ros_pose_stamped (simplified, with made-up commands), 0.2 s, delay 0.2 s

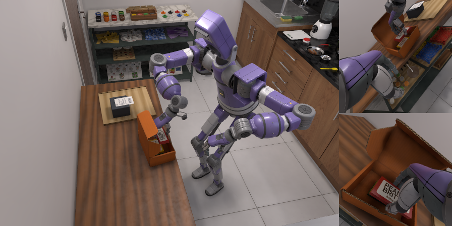R 517 67 946, 0 0 -100, 98 -19 0, 50, tips 16 12 125, 21 77 126, 4 77 125, -12 76 121. L 368 331 993, 0 0 -100, -77 64 0, 40, tips 15 -19 124, 21 -74 126, 4 -75 126, -13 -75 122. Base. Camera 1030 932 2030, -40 -62 -67, -85 53 2
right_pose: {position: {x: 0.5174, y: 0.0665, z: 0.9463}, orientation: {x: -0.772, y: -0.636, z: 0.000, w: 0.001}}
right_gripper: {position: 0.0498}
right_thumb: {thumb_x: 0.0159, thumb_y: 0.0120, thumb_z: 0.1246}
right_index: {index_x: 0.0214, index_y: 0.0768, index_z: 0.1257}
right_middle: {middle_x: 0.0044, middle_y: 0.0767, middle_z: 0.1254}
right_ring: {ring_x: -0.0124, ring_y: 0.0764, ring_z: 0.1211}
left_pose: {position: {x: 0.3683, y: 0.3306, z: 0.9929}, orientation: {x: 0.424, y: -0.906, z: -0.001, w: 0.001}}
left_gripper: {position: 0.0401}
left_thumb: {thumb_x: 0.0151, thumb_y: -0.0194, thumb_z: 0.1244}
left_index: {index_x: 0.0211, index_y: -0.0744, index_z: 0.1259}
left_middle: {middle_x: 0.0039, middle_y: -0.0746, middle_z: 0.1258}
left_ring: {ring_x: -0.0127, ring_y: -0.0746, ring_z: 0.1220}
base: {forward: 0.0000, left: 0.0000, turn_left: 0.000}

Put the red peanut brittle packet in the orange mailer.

right_pose: {position: {x: 0.5493, y: 0.0679, z: 0.9051}, orientation: {x: -0.743, y: -0.669, z: 0.001, w: 0.001}}
right_gripper: {position: 0.0349}
right_thumb: {thumb_x: 0.0162, thumb_y: 0.0250, thumb_z: 0.1235}
right_index: {index_x: 0.0211, index_y: 0.0684, index_z: 0.1246}
right_middle: {middle_x: 0.0046, middle_y: 0.0724, middle_z: 0.1244}
right_ring: {ring_x: -0.0123, ring_y: 0.0757, ring_z: 0.1209}
left_pose: {position: {x: 0.3682, y: 0.3304, z: 0.9930}, orientation: {x: 0.424, y: -0.906, z: -0.001, w: 0.001}}
left_thumb: {thumb_x: 0.0152, thumb_y: -0.0195, thumb_z: 0.1244}
left_index: {index_x: 0.0212, index_y: -0.0742, index_z: 0.1259}
left_middle: {middle_x: 0.0039, middle_y: -0.0750, middle_z: 0.1258}
base: {forward: 0.0001, left: 0.0000, turn_left: 0.000}
